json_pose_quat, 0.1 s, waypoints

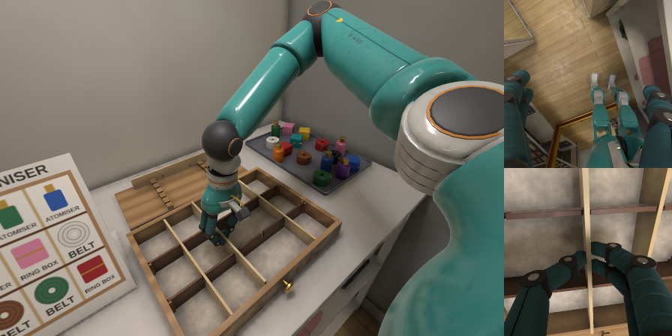R 297 -399 897, 10 6 -99, 85 52 12, 0, tips 0 -8 144, 12 8 146, -12 8 146. L 465 201 1059, 1 0 -100, 0 -100 0, 126, tips 0 75 145, 12 -74 147, -12 -74 147. Base. Camera 278 -55 1323, -12 -80 -58, -99 17 -2
{"right": {"position": [0.297, -0.399, 0.897], "rotation": [0.028, 0.487, 0.871, 0.053], "gripper": 0.000, "thumb": [0.000, -0.008, 0.144], "index": [0.012, 0.008, 0.146], "middle": [-0.012, 0.008, 0.146]}, "left": {"position": [0.465, 0.201, 1.059], "rotation": [0.000, 1.000, 0.001, 0.003], "gripper": 0.126, "thumb": [0.000, 0.075, 0.145], "index": [0.012, -0.074, 0.147], "middle": [-0.012, -0.074, 0.147]}, "base": [0.000, 0.000, 0.000]}

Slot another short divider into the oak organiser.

{"right": {"position": [0.297, -0.399, 0.891], "rotation": [0.030, 0.487, 0.871, 0.056], "thumb": [0.000, 0.014, 0.132], "index": [0.012, -0.009, 0.137], "middle": [-0.012, -0.010, 0.137]}, "left": {"position": [0.466, 0.201, 1.059], "rotation": [0.000, 1.000, 0.001, 0.000]}}
